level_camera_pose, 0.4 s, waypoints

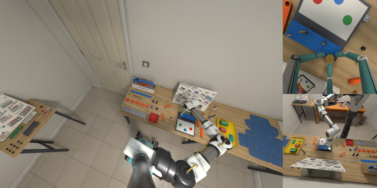R 506 1130 378, 0 100 0, -94 0 33, 37, tips 0 -25 199, 22 13 199, -22 12 200. Base. Camera 1996, 0 87 50, 100 1 0
R626782344500600500406500533037t500500500i500500500m500500500 B500500500

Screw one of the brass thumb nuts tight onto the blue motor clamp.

R626784345500600500401500486038t500501500m500499500
